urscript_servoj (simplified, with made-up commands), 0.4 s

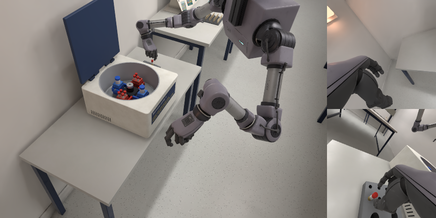R joints 11 46 63 76 -103 -123, 330 -541 107, 0 0 -100, -26 96 0, 19, tips 15 23 124, 22 70 126, 5 44 74, -11 40 66, -27 37 60. L joints 19 40 122 38 -98 20, 504 400 401, 0 1 -100, -100 0 0, 62, tips 15 -8 125, 24 -85 125, 5 -85 126, -11 -40 66, -27 -38 59. Torso joints 527. Base. Camera 785 957 1183, -25 -66 -71, -95 31 4
right: servoj([0.1833, 0.7993, 1.1075, 1.3283, -1.7899, -2.1463])
right: rq_move(205)
right: set_thumb([0.015, 0.023, 0.124])
right: set_index([0.022, 0.070, 0.126])
right: set_middle([0.005, 0.044, 0.074])
right: set_ring([-0.011, 0.040, 0.066])
right: set_little([-0.027, 0.037, 0.060])
left: servoj([0.3356, 0.6971, 2.1320, 0.6582, -1.7026, 0.3478])
left: rq_move(92)
left: set_thumb([0.015, -0.008, 0.125])
left: set_index([0.024, -0.085, 0.125])
left: set_middle([0.005, -0.085, 0.126])
left: set_ring([-0.011, -0.040, 0.066])
left: set_little([-0.027, -0.038, 0.059])
set_torso([0.527])
set_base([0.000, 0.000, 0.0000])

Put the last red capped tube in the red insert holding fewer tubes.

right: servoj([0.2025, 0.7820, 1.0717, 1.3004, -1.7873, -2.1684])
right: rq_move(214)
right: set_thumb([0.015, 0.026, 0.124])
right: set_index([0.022, 0.066, 0.126])
right: set_ring([-0.012, 0.040, 0.065])
left: set_ring([-0.012, -0.040, 0.066])
